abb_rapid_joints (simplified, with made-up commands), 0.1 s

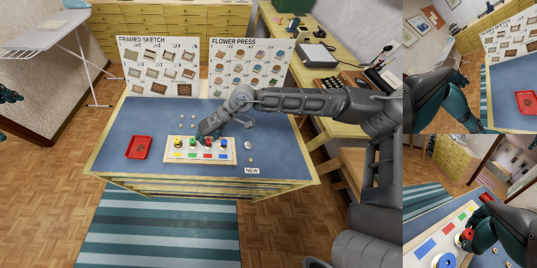R joints 107 62 -112 114 -62 50 140, 461 -168 943, 0 0 -100, 16 99 -1, 27, tips 16 25 124, 23 68 126, 6 66 125, -11 43 55. L joints 99 53 -61 98 75 -98 40, 560 272 1213, 0 0 -100, -100 0 0, 96, tips 15 12 123, 21 -106 124, 4 -106 125, -13 -107 122. Torso joints 520. Base. Head -24 58. Camera 223 -28 1430, 49 -22 -85, -41 -91 0
T_ROB_R: MoveAbsJ [107.1,61.7,-112.2,114.0,-62.1,50.1,139.5], v10, fine, tool0;
T_ROB_R: g_MoveTo 26.6;
T_ROB_R: Set_thumb [15.8,25.4,124.2];
T_ROB_R: Set_index [23.4,67.8,126.0];
T_ROB_R: Set_middle [6.1,66.1,125.3];
T_ROB_R: Set_ring [-10.8,43.1,55.5];
T_ROB_L: MoveAbsJ [99.3,52.8,-61.4,98.3,74.6,-98.0,40.4], v10, fine, tool0;
T_ROB_L: g_MoveTo 96.0;
T_ROB_L: Set_thumb [15.1,12.0,123.1];
T_ROB_L: Set_index [21.1,-105.7,124.2];
T_ROB_L: Set_middle [4.0,-106.2,125.3];
T_ROB_L: Set_ring [-12.5,-106.9,121.5];
Set_torso [520.3];
Set_base [0.0,0.0,0.0];
Set_head [-24.1,57.9];

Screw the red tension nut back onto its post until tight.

T_ROB_R: MoveAbsJ [101.6,55.4,-106.5,104.0,-50.9,65.1,111.3], v400, fine, tool0;
T_ROB_R: g_MoveTo 35.6;
T_ROB_R: Set_thumb [15.5,22.0,124.2];
T_ROB_R: Set_index [23.4,72.8,125.6];
T_ROB_R: Set_middle [6.1,71.5,125.2];
T_ROB_R: Set_ring [-10.3,42.0,60.7];
Set_base [-0.1,0.0,0.0];
